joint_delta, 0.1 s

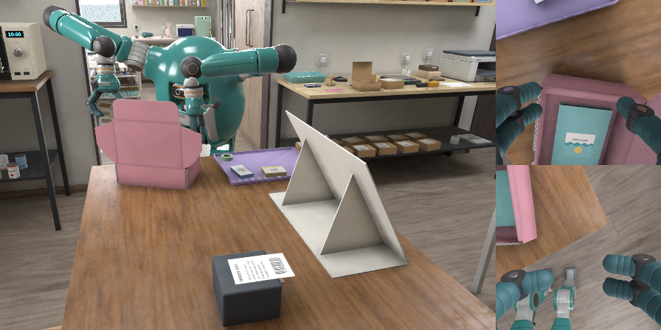R joints 151 80 -115 125 -76 69 -22, 450 -205 173, 14 0 -99, -1 -100 0, 42, tips 0 -30 129, 12 29 131, -12 29 130. L joints 119 60 -82 105 -85 86 78, 513 124 127, 7 5 -100, 99 11 8, 72, tips 0 46 145, 12 -44 146, -12 -43 147. Torso joints 372. Base. Camera 1697 445 545, -92 -12 -38, -13 99 2

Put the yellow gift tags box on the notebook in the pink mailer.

R501500500500500500500501t500499500i500500500m500500500 L484570500542503512498494t500498500i500501500m500501500 B500500500
